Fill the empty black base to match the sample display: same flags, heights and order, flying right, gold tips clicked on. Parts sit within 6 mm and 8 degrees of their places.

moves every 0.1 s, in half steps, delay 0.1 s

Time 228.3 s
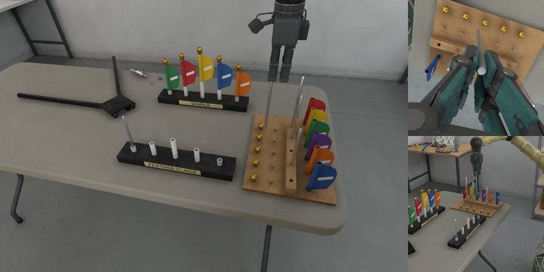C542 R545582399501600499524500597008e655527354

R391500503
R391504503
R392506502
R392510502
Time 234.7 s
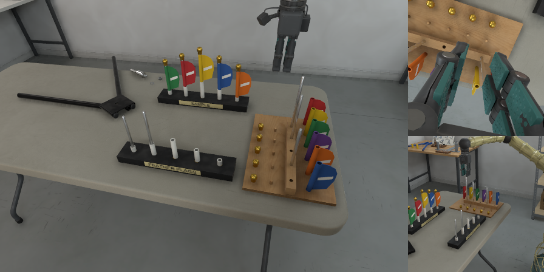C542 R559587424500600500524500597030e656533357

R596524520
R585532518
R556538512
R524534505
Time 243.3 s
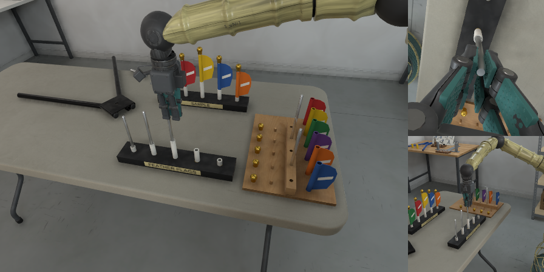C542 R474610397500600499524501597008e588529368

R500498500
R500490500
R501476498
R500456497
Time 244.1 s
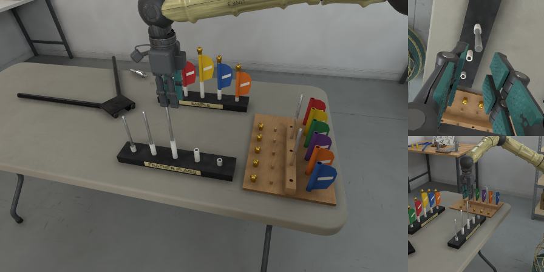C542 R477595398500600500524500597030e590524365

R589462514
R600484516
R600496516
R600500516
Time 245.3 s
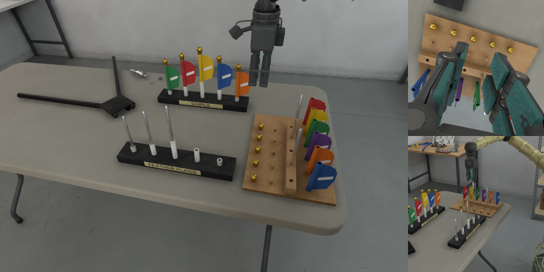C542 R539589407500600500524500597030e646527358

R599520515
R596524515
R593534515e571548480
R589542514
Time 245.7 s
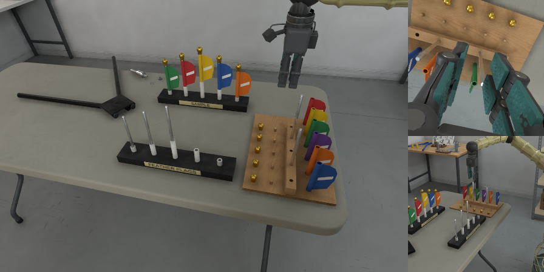C542 R561594411500600500524501597030e663535353

R580546514
R556540509
R527532502
R508516499
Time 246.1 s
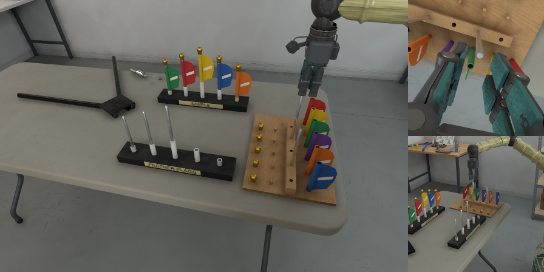C542 R575603413500600499524501597030e676544349

hold
hold
hold
hold
hold
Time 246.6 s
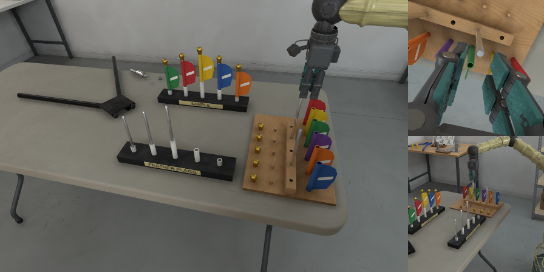C542 R576605413500600499524501597030e677546349

hold
R496498499
hold
hold
hold
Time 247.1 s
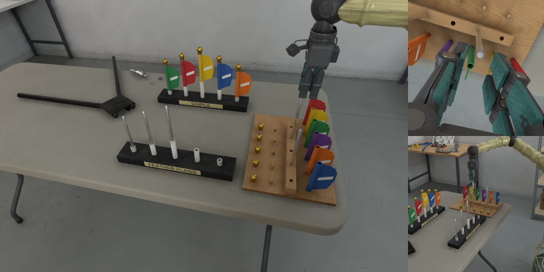C542 R576604413500600499524500597030e677545349

R501518498
R500538500
R500548500
R500546500
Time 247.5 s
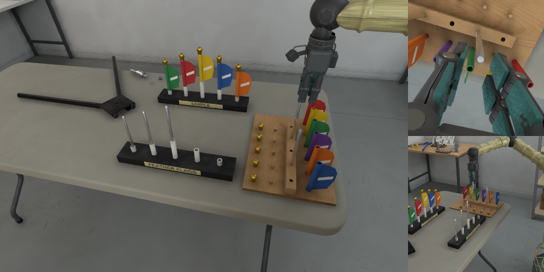C542 R576610413500600499524501597030e677547349

R500530497
R498514499
hold
R498500499
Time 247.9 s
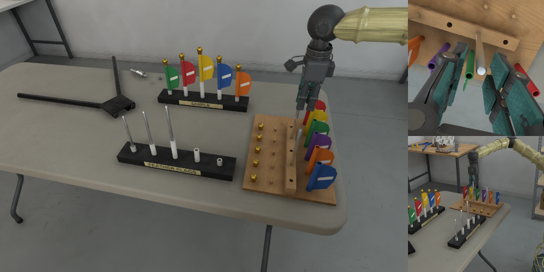C542 R576616413500600499524501597030e677549350

R498498499500500500470
hold
hold
hold
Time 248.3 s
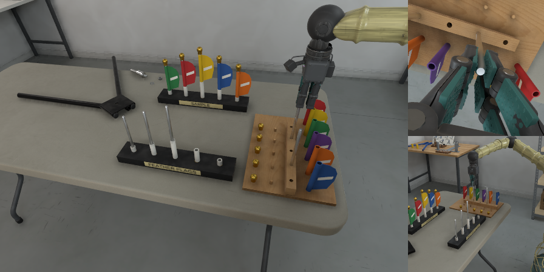C542 R576615413500600499524501597009e677549350

R498498499
R498484499
R498466499
R498440499
R497420497
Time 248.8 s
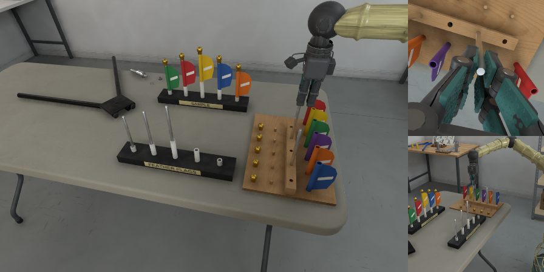C542 R576612413500600499524501597008e677548350

R488404495
R473398492
R445410487e457454510
R419428480501500498500
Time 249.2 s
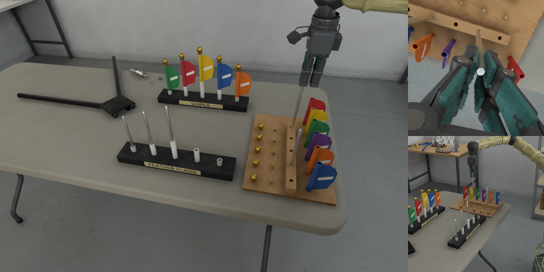C542 R573593412500600499524501597008e674540348

R405456475
R395474472
R392490472
R390500471
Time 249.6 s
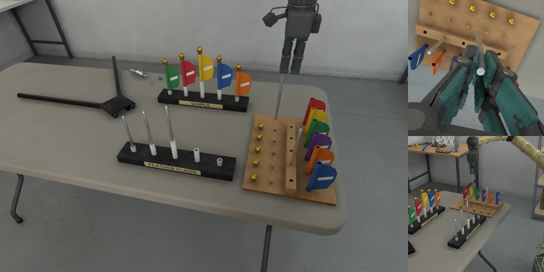C542 R554582408501600500524500597008e660530352

R390508471
R390510471
R390512471
R392516472
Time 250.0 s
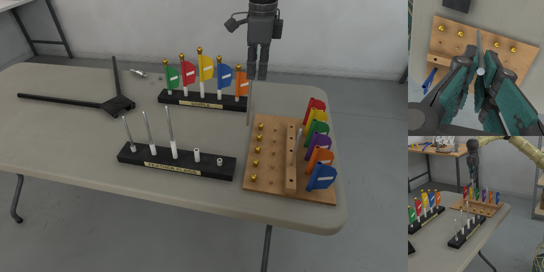C542 R531583402501600500524500597008e641523357

R392518472
R393520473
R396526473e410502517
R405536475
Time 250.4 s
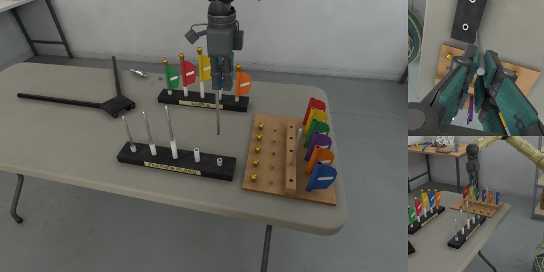C542 R508587396501600500524500597008e621519361

R437542484
R470540492
R493524496
hold
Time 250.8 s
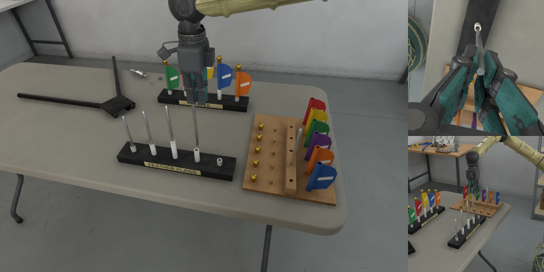C542 R494595392501600500524500597008e608521363

R500500500
hold
hold
R497504500
R497510500499500502500
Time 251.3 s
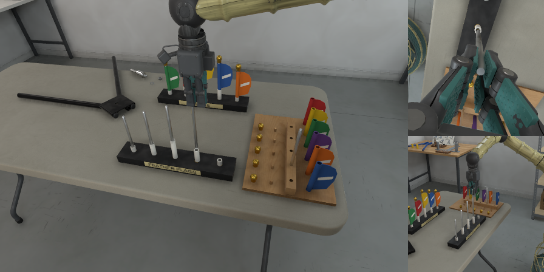C542 R494596392501600500524500597008e608521364

R497524500
R500538500
R500552500
R500558500
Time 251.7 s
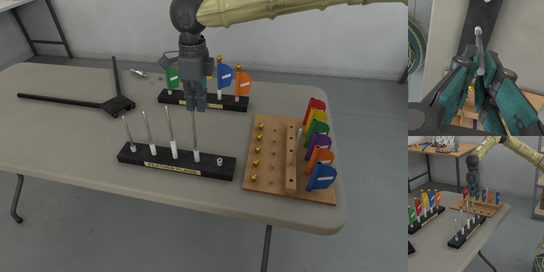C542 R493601392500600499524501597008e608524365

R498544499
R498524499
R500516497
R500522497
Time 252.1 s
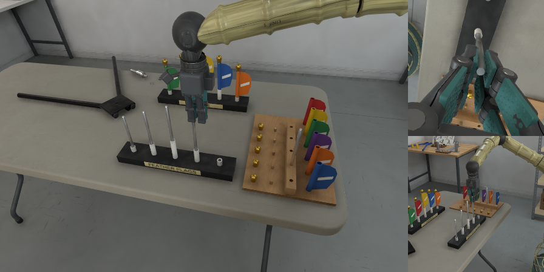C542 R493610393500600499524501597008e607527367

R500530500
R500534500
R498524499
hold
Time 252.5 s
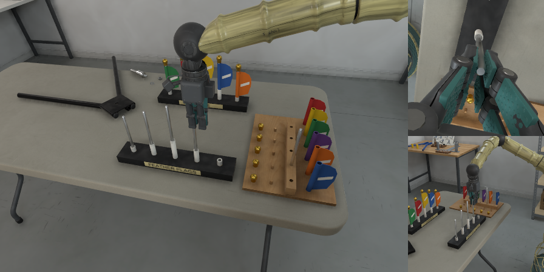C542 R493616392500600499524501597008e607529368

hold
hold
R500500500500500500521
R498498499
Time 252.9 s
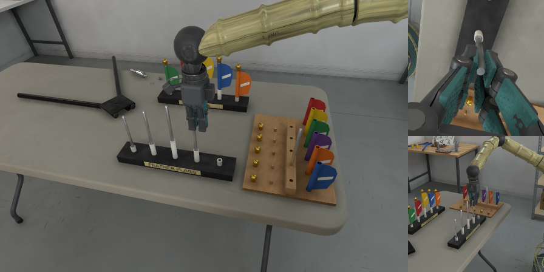C542 R493617392500600500524500597008e607529368

R498488499
R498474499
R498456499
R506442500
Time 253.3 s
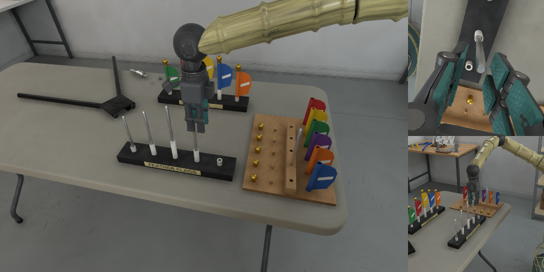C542 R493615392500600500524500597030e607528368

R539450495
R576466489
R596484488
R601494487
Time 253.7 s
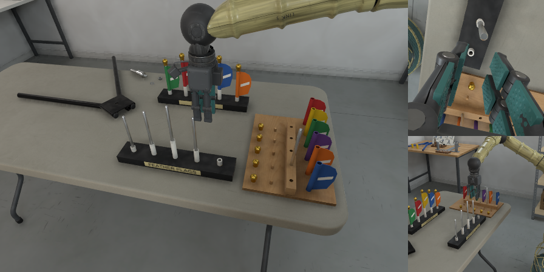C542 R501605391500600500524500597030e616525365

R600500486
R603500486
R603500486
R603502486
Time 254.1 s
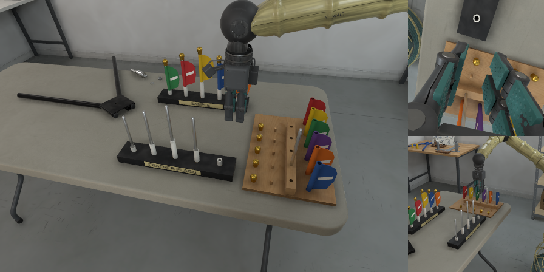C542 R522604388499600500524500597030e638526361

R601502487500500497500
R601500487
R603502486
R601504485
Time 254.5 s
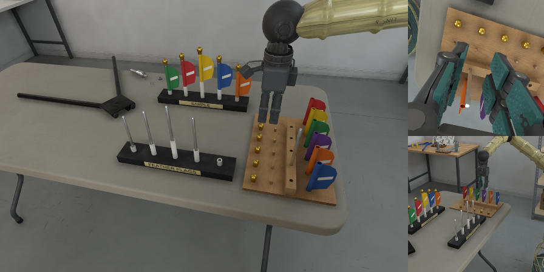C542 R544604385500600500524500597030e659532354

R597516486
R587526488e577558469
R558532492e551548481
R527532497
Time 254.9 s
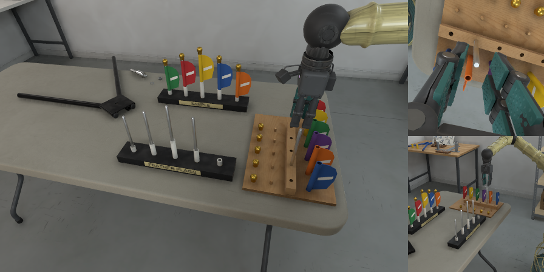C542 R565607382500600500524500597030e679542346

R506520500
R498506499
hold
hold
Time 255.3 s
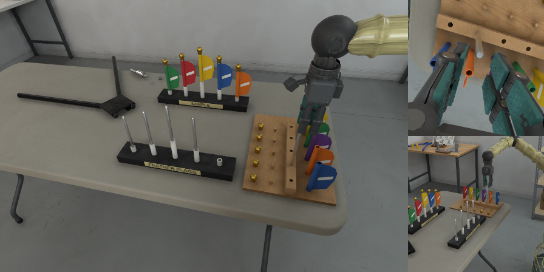C542 R568612382500600500524500597030e682546345

hold
hold
R498518499
R500538500
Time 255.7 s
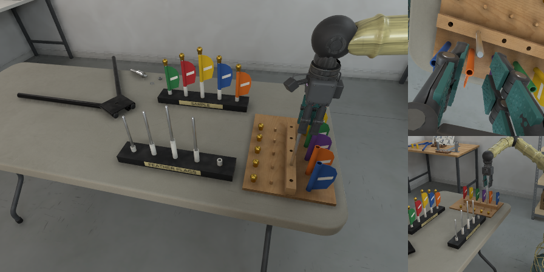C542 R568612382500600500524500597030e682546345

R500548500
R500544500
R498530499
R498516499
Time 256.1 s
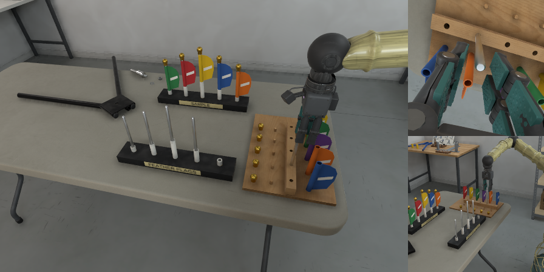C542 R568622382501600500524500597030e681548346

hold
hold
R498500499500500500470
hold
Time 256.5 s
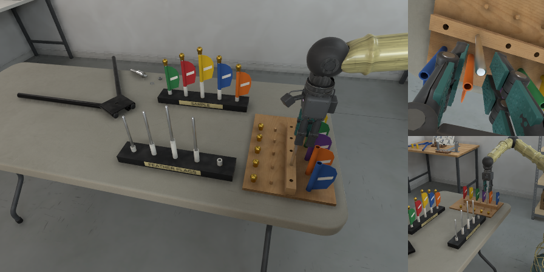C542 R568623382500600500524500597030e681549347

hold
R501498498
R501496498
R498484499
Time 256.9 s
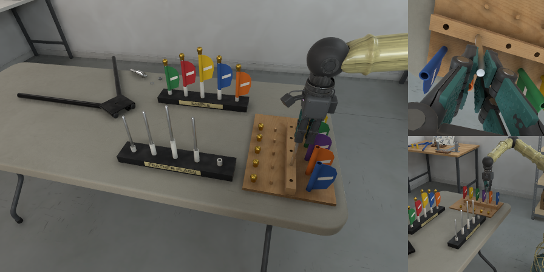C542 R568623382500600500524500597008e681549347

R498466499
R498442499
R497420500
R483408501
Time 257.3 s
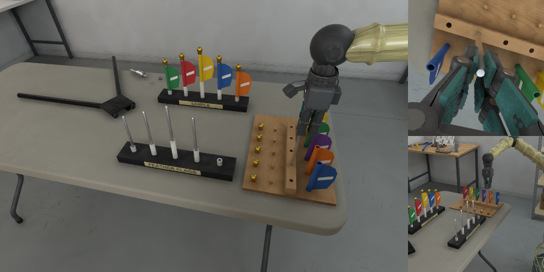C542 R568614382500600500524500597008e682547345

R466408502
R441428504e445446518
R420450507e424446529
R404474509e412448534
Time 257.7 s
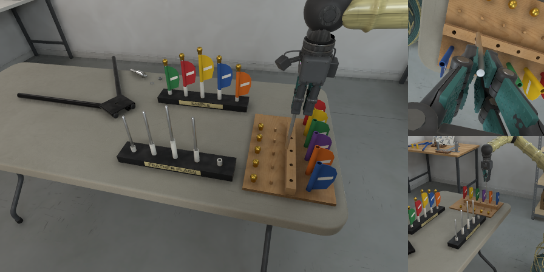C542 R559597383501600500524500597008e675537346

R396490510e406454535
R397506508e403464535
R398520507e406476535
R403532508
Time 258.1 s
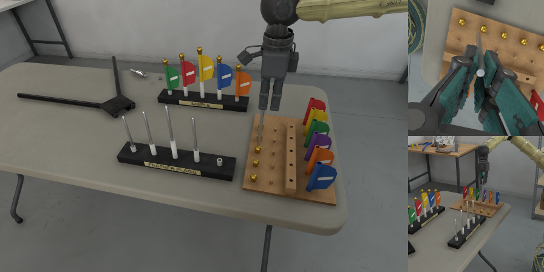C542 R538596385501600499524500597008e655527353

R407542509
R411550507
R420552507
R444546507
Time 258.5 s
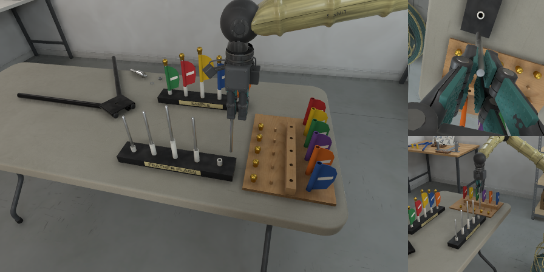C542 R518605387501600499524500597008e635525361

R470534503
R490518502
R497506500
hold
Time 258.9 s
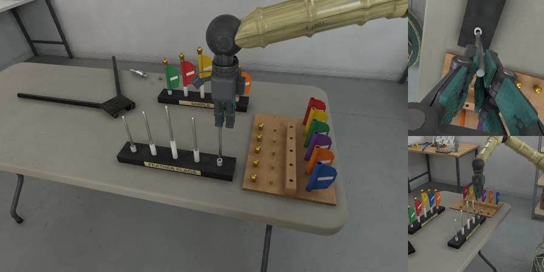C542 R512611388501600500524500597008e626526364

hold
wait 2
R501500498
R503500500
hold
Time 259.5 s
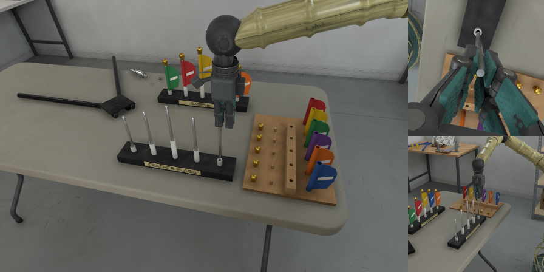C542 R512611387501600500524500597008e626526364

hold
hold
R496504499
R494510500
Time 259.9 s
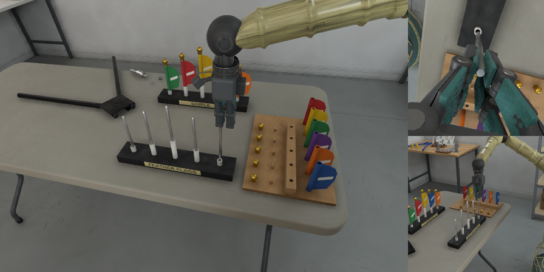C542 R513611388500600500524500597008e627526364

R497522500
R498532499
R500530500
R500520500
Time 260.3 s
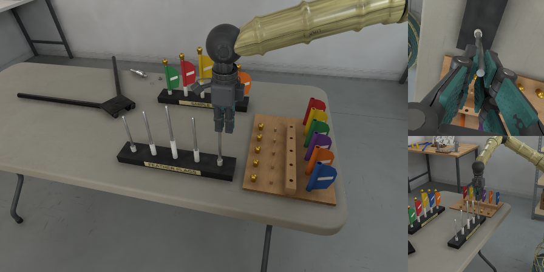C542 R512616388501600500524500597008e626528365

R500516497
R500520497
R498530499
R500536500
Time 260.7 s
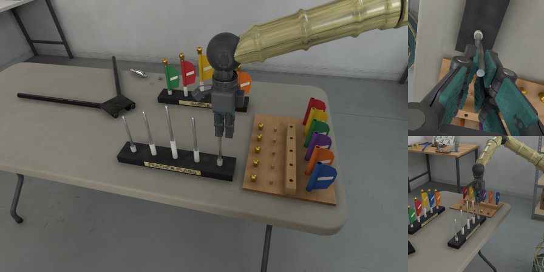C542 R512621388500600500524500597008e625529366

R500526500
hold
hold
R500500500500500500521
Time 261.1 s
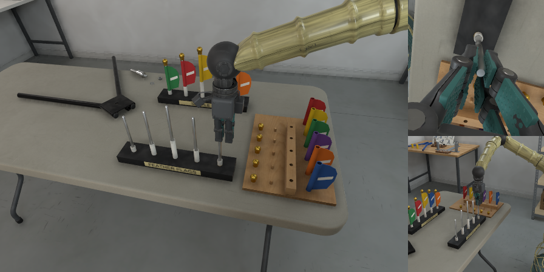C542 R512625388500600500524500597008e624531367

R500498500
R500490500
R500476500500500500509
R498456499
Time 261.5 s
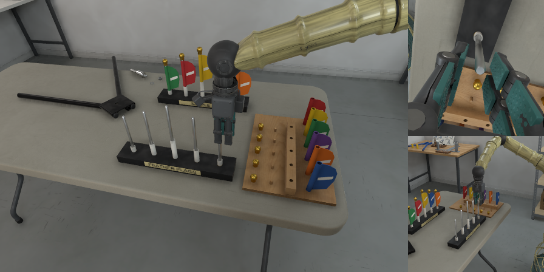C542 R512624388500600500524500597032e625531367

R505440497
R531436495
R560442492
R584462489
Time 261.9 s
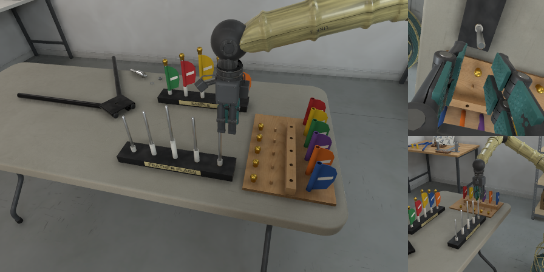C542 R517612387500600500524500597034e629527364

R594482489
R597500489
R596514488e593534475
R597522486e593542475
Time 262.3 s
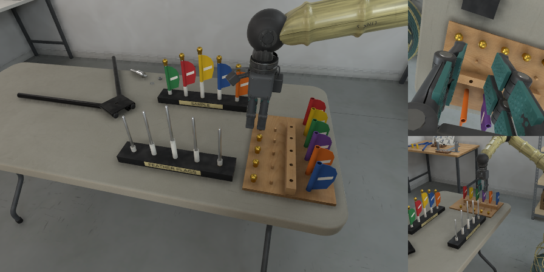C542 R536609385500600500524500597034e649529358

R597526489e592544471
R596530488e590546467
R594534487e586554466
R593534488e585558463
